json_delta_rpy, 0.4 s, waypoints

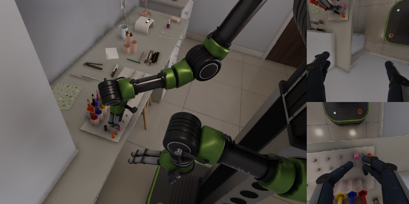R 466 14 68, 0 12 -99, 0 99 12, 20, tips 0 -19 145, 12 18 147, -12 18 147. L 246 222 206, 47 0 -88, -88 0 -47, 126, tips 0 75 145, 12 -74 147, -12 -74 147. Base. Camera 230 463 785, 13 -65 -75, -95 -31 11

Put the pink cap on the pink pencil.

{"right": {"position": {"x": -1.4, "y": 1.6, "z": -20.7}, "rotation": {"roll": 0.1, "pitch": 0.1, "yaw": -0.2}, "thumb": {"thumb_x": 0.0, "thumb_y": -0.1, "thumb_z": 0.0}, "index": {"index_x": 0.0, "index_y": 0.1, "index_z": -0.1}, "middle": {"middle_x": 0.0, "middle_y": 0.1, "middle_z": -0.1}}, "left": {"position": {"x": 0.0, "y": -0.2, "z": 0.0}}}
